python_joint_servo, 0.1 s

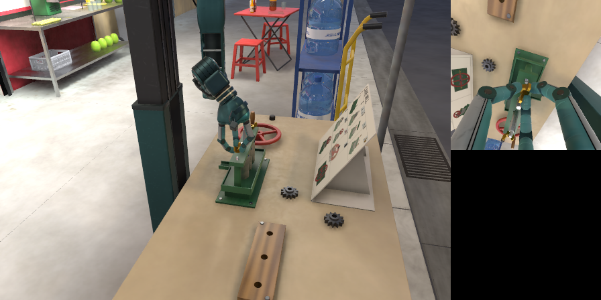R joints 83 -12 136 41 -103 135, 187 -209 194, 7 6 -100, -94 34 -5, 14, tips 0 -17 152, 13 7 152, -13 8 152. Torso joints 786. Base. Camera 325 -1142 719, -16 86 -49, 99 17 -2
arm.servo_j([1.456, -0.201, 2.382, 0.712, -1.790, 2.359])
arm.gripper.move(0.014)
arm.move_thumb(0.000, -0.017, 0.152)
arm.move_index(0.013, 0.007, 0.152)
arm.move_middle(-0.013, 0.008, 0.152)
torso.move(0.786)
base.move(0.000, 0.000, 0.000)

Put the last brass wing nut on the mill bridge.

arm.servo_j([1.455, -0.200, 2.368, 0.711, -1.788, 2.357])
arm.gripper.move(0.000)
arm.move_thumb(0.000, -0.011, 0.149)
arm.move_index(0.011, 0.004, 0.151)
arm.move_middle(-0.010, 0.003, 0.150)
